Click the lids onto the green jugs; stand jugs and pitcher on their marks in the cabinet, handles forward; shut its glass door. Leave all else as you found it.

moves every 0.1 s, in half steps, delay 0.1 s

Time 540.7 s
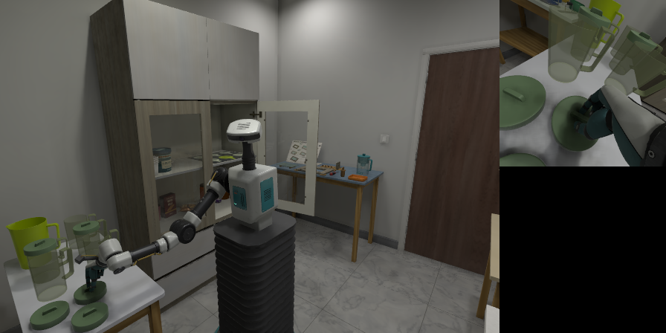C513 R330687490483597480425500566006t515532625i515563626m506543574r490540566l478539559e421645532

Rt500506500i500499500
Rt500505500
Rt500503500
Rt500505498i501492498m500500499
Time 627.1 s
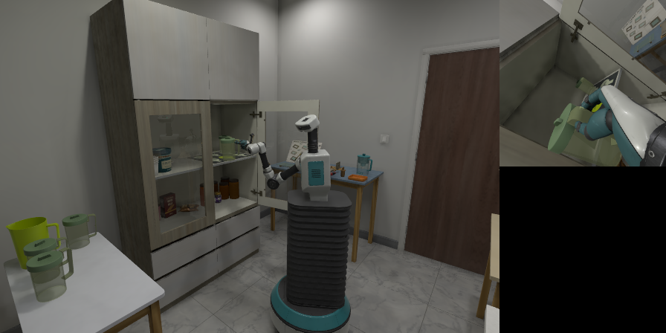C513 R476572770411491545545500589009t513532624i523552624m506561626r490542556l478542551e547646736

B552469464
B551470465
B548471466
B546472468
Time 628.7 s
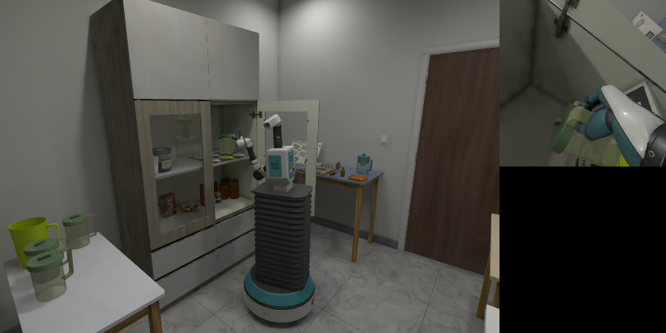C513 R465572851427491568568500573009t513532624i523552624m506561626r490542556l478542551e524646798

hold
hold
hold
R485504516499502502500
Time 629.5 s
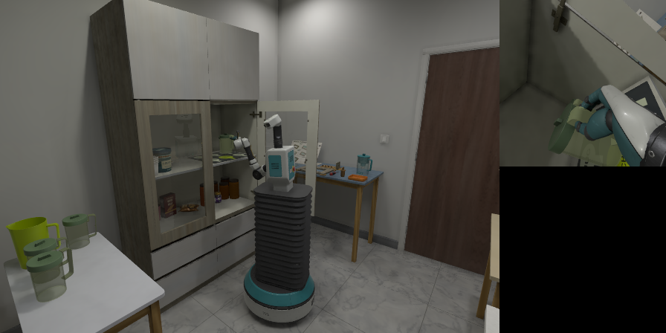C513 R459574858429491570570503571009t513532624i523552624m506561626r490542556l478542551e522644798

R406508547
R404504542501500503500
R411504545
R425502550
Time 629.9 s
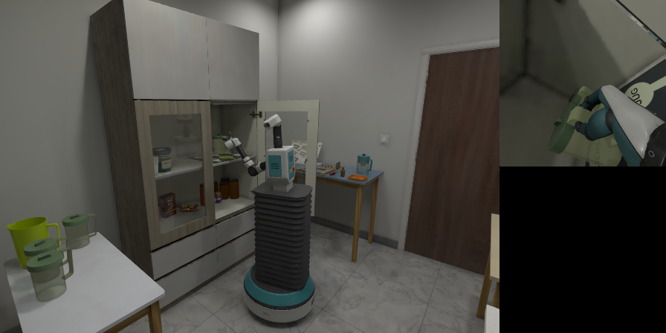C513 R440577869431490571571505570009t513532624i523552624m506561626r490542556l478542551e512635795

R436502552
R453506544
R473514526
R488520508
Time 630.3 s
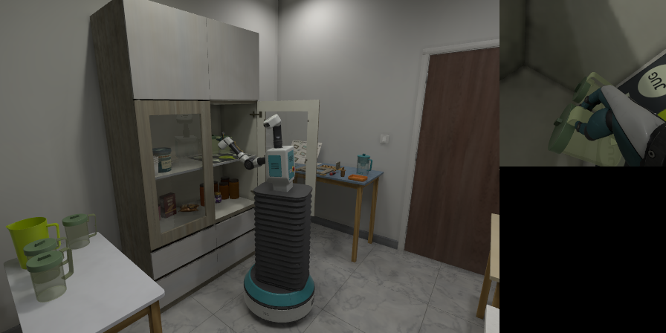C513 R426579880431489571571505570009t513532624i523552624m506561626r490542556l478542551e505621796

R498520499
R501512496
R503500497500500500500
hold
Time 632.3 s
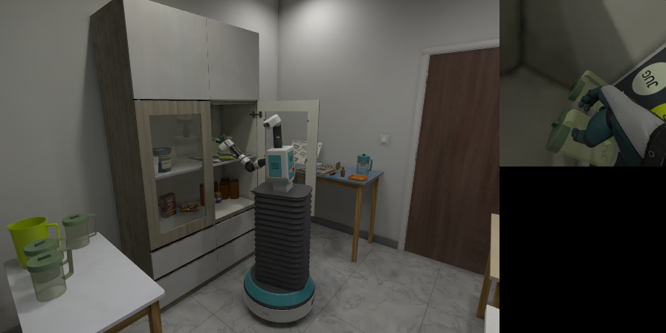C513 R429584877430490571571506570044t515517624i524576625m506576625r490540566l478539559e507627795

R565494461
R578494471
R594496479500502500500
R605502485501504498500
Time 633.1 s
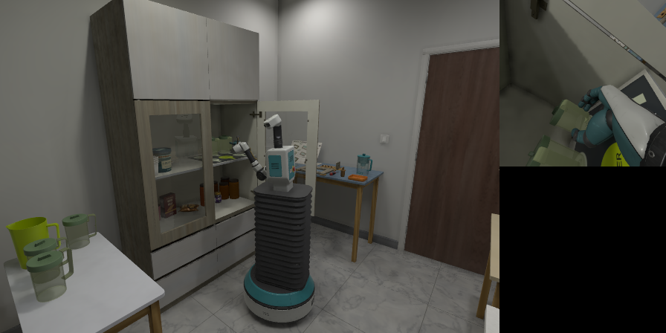C513 R465588868434490574574503567044t515517624i524576625m506576625r490540566l478539559e531648802

R553524497502512494500
R531512497501508498500
hold
R503498497
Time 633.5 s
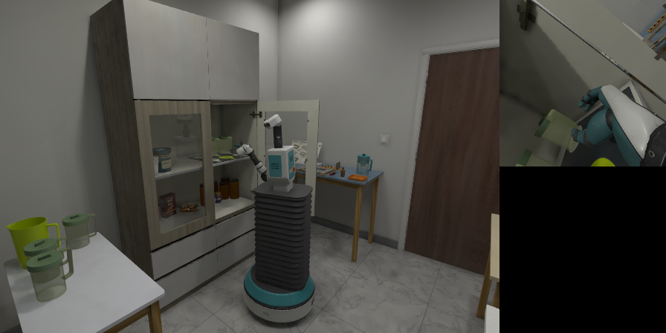C513 R474593868439492579579500561044t515517624i524576625m506576625r490540566l478539559e541652804

hold
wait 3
R503496497
hold
hold
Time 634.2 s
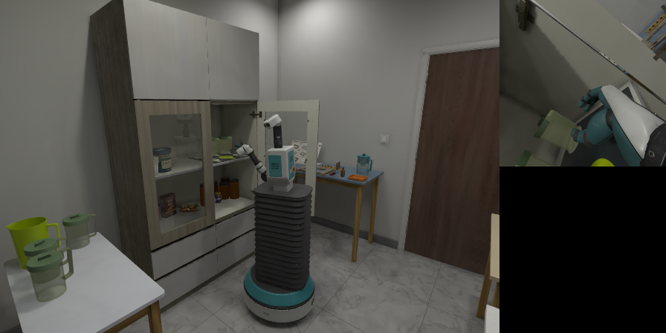C513 R474593868439492579579500561044t515517624i524576625m506576625r490540566l478539559e541652804

hold
B499502502
B495507507
R500494494 B488514515
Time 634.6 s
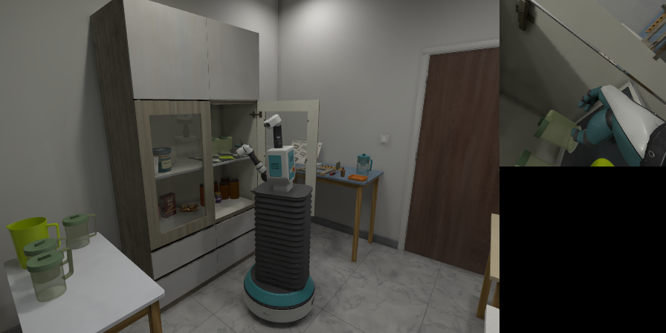C513 R474593867439492579579501561044t515517624i524576625m506576625r490540566l478539559e541652804

B481521524
R503490486502500501500 B476528532
B471534538
B466539543
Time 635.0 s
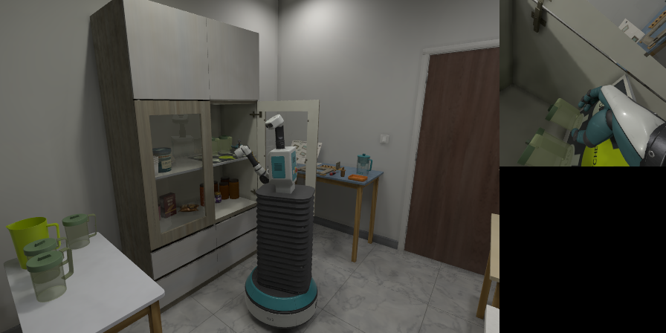C513 R466592848433491574574500567044t515517624i524576625m506576625r490540566l478539559e538652792

B463543548
B461545551
B459546553
B458547554
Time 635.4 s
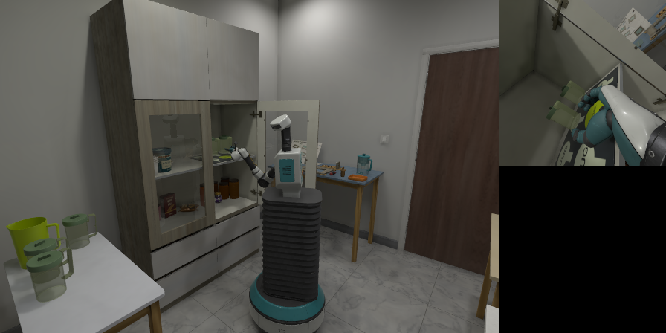C513 R453593810423491564564500577044t515517624i524576625m506576625r490540566l478539559e533652767

B459546552
B461545550
B464541547
B468537542
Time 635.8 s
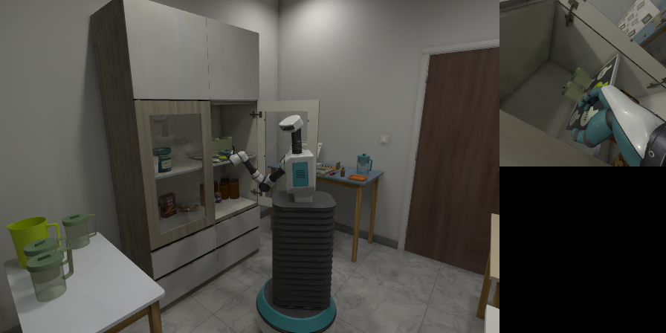C513 R447593769415491551552500586044t515517624i524576625m506576625r490540566l478539559e532652738

B473532536
B478526529
B484519521
B490512513
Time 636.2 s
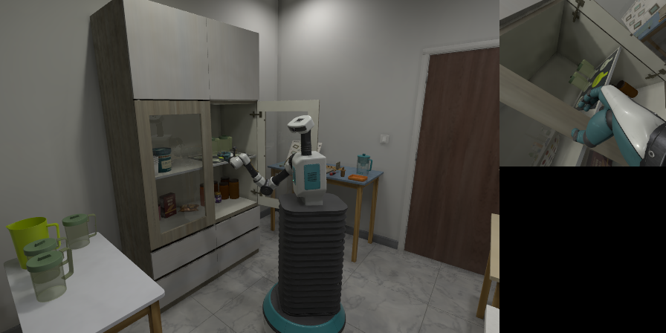C513 R446593742410491543543500590044t515517624i524576625m506576625r490540566l478539559e534652718

B496505506
B502500504
B508498506
B514497512
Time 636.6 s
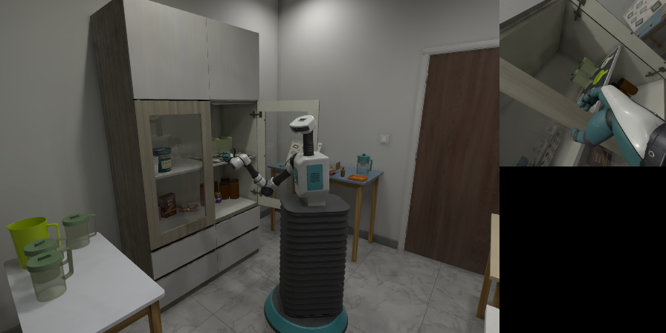C513 R445593737409491541541500591044t515517624i524576625m506576625r490540566l478539559e534652713

B519497518
B524497522
B528496526
B533495531
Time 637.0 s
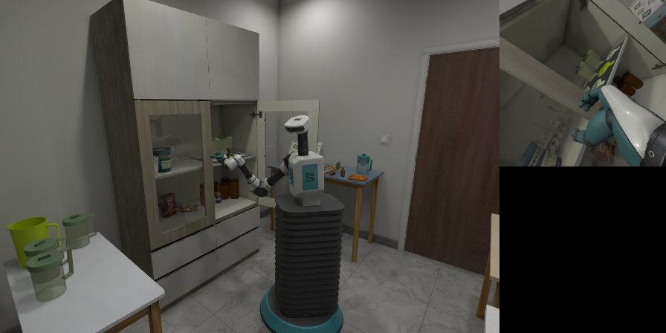C513 R431593730407491536536500593044t515517624i524576625m506576625r490540566l478539559e523652711

B536495535
B540494538
B543494541
B547494545
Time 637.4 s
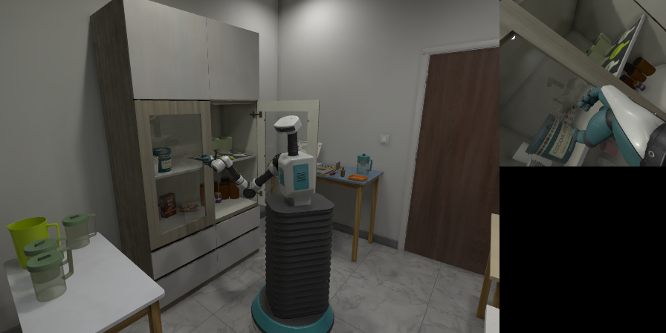C513 R406593714404491526526500597044t515517624i524576625m506576625r490540566l478539559e501652705

B550494547
B551493548
B552493549
B553493550
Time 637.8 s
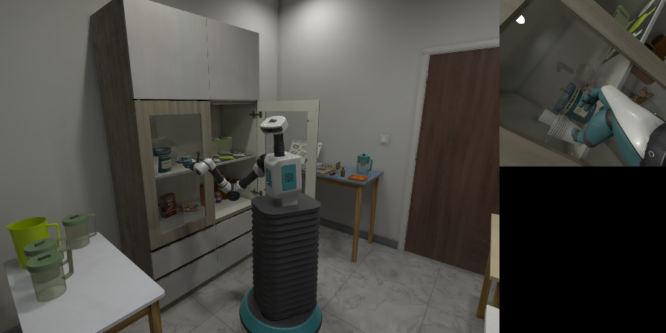C513 R375593688401491512512500599044t515517624i524576625m506576625r490540566l478539559e472652692

B553493550
B552493550
B552493550
B551494548
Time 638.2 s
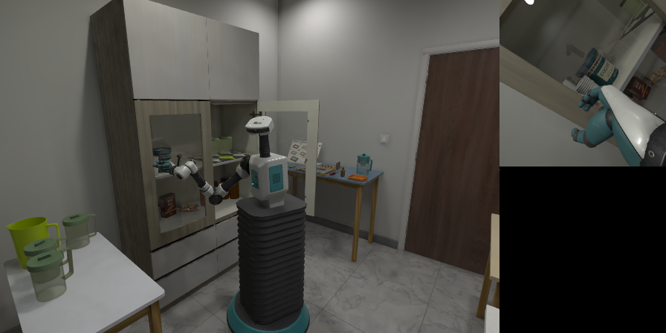C513 R347593657400491498498500600044t515517624i524576625m506576625r490540566l478539559e442652675

B549494546
B546494544
B544494541
B540494538
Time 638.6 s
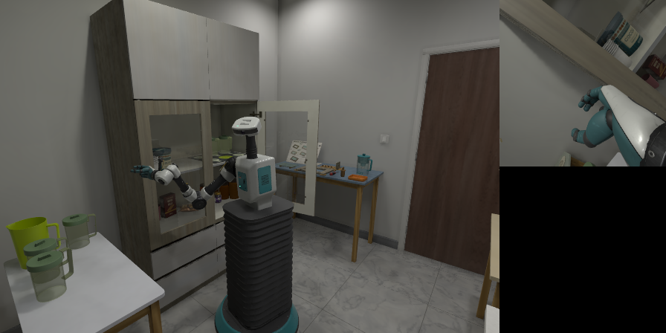C513 R326593625402491484484500599044t515517624i524576625m506576625r490540566l478539559e417652655

B536494534
B532495531
B528496526
B522497521
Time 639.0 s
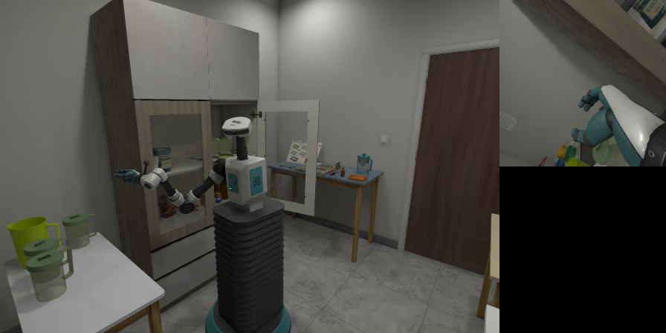C513 R313593600404491475475500597044t515517624i524576625m506576625r490540566l478539559e400652639

B518497517
B513498512
B507499507
hold
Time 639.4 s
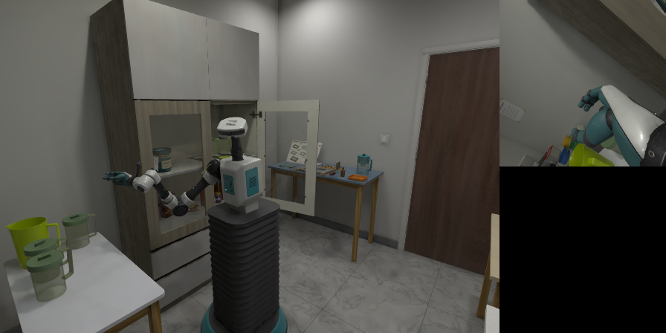C513 R308593588405491471471500596044t515517624i524576625m506576625r490540566l478539559e392652629

hold
hold
hold
hold
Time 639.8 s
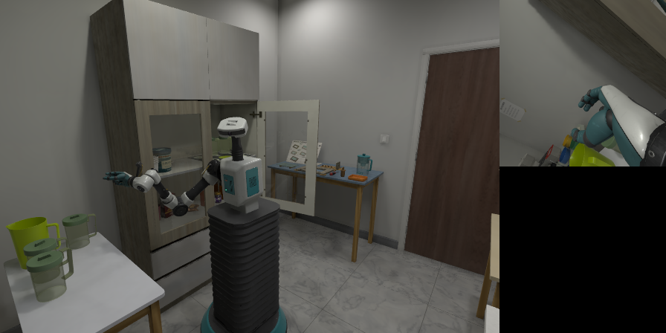C513 R309592588405491470470500595044t515517624i524576625m506576625r490540566l478539559e391652629

hold
hold
hold
R497514512500498500500
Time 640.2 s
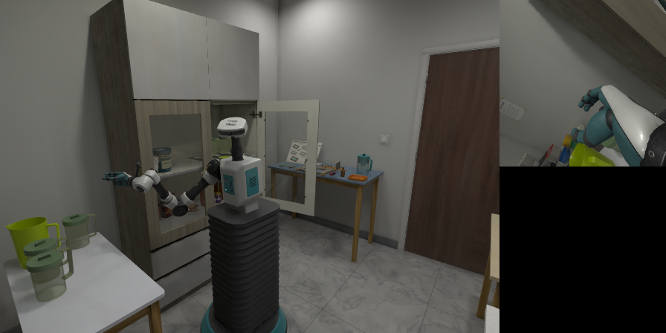C513 R308593588405491470470500595044t515517624i524576625m506576625r490540566l478539559e391652628

R488536525500496500500
R479562543500494500500
R473576552500492500500
R469586557500490500500
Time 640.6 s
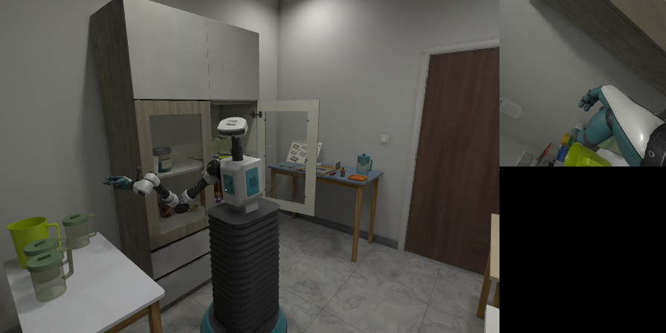C513 R305602594406491468467500595044t515517624i524576625m506576625r490540566l478539559e391652640

R468588558500488500500
R469586557500490500500
R468588558500490500500
R469588557500490500500
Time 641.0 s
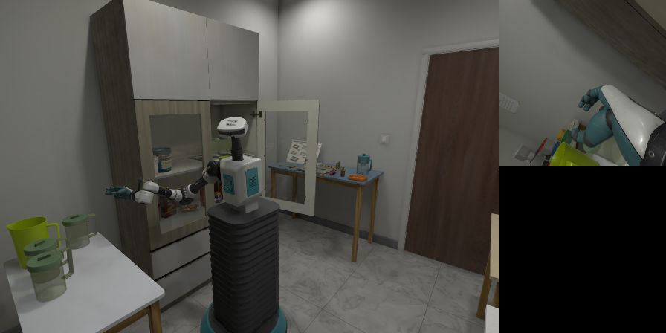C513 R298621605408491461460500592044t515517624i524576625m506576625r490540566l478539559e393648663

R468590558500490500500
R470588559500490500500
R470588559501490498500
R469586557503490499500
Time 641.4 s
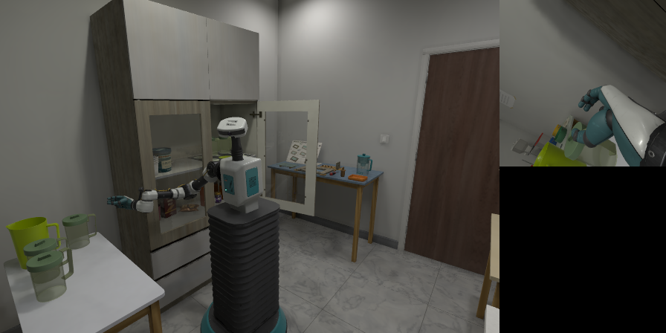C513 R291641617412491454454500589044t515517624i524576625m506576625r490540566l478539559e396644675

R471578551500492500500
R480560539500494500500
R488538525500496500500
R495516513
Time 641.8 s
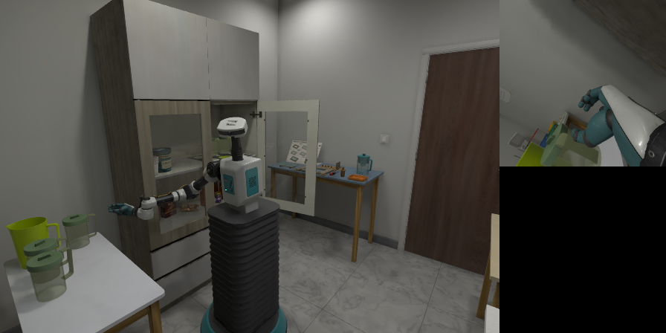C513 R285656627415491449449500586044t515517624i524576625m506576625r490540566l478539559e399645678

hold
hold
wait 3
R501494498
hold
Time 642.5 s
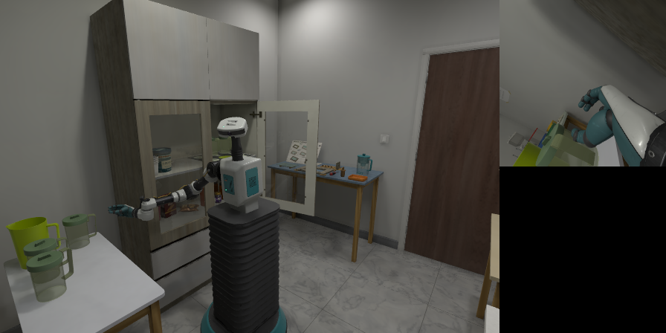C513 R285657628415491449448500586044t515517624i524576625m506576625r490540566l478539559e400645678

hold
hold
R497500481
R489502461
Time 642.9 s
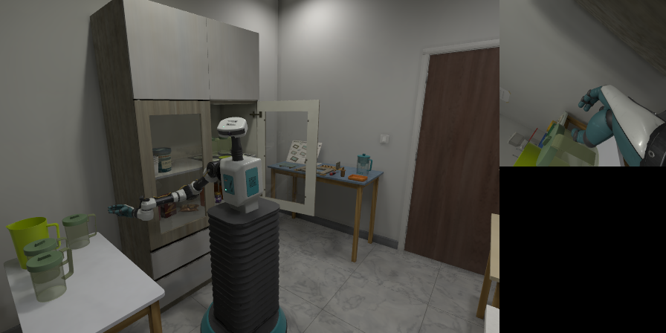C513 R284657628415491449448500586044t515517624i524576625m506576625r490540566l478539559e399645677

R479506440
R471508431500498500500
R469508436
R466504450
